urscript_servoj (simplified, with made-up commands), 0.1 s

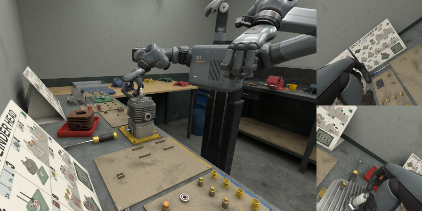R joints 74 56 -71 121 50 -93 100, 570 -84 178, 1 -1 -100, 94 -34 1, 0, tips 16 36 107, 25 56 109, 6 45 63, -14 43 56. L joints 61 111 -46 121 93 -62 36, 539 375 318, 0 0 -100, -100 0 0, 6, tips 17 -30 108, 25 -62 109, 6 -44 75, -13 -40 66. Torso joints 672. Base. Camera 977 584 379, -62 -73 -29, -77 64 4
right: servoj([1.2942, 0.9709, -1.2440, 2.1076, 0.8694, -1.6314, 1.7368])
right: rq_move(255)
right: set_thumb([0.016, 0.036, 0.107])
right: set_index([0.025, 0.056, 0.109])
right: set_middle([0.006, 0.045, 0.063])
right: set_ring([-0.014, 0.043, 0.056])
left: servoj([1.0620, 1.9366, -0.8091, 2.1164, 1.6271, -1.0754, 0.6297])
left: rq_move(239)
left: set_thumb([0.017, -0.030, 0.108])
left: set_index([0.025, -0.062, 0.109])
left: set_middle([0.006, -0.044, 0.075])
left: set_ring([-0.013, -0.040, 0.066])
set_torso([0.672])
set_base([0.000, 0.000, 0.0000])

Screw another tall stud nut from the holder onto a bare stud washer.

right: servoj([1.2767, 1.0051, -1.2375, 2.1193, 0.8696, -1.5513, 1.6343])
right: set_thumb([0.016, 0.035, 0.107])
right: set_index([0.025, 0.057, 0.109])
right: set_ring([-0.013, 0.042, 0.057])
left: servoj([1.0624, 1.9329, -0.8085, 2.1157, 1.6242, -1.0782, 0.6317])
left: set_thumb([0.017, -0.031, 0.108])
left: set_middle([0.006, -0.043, 0.074])
set_base([0.000, 0.000, 0.0003])
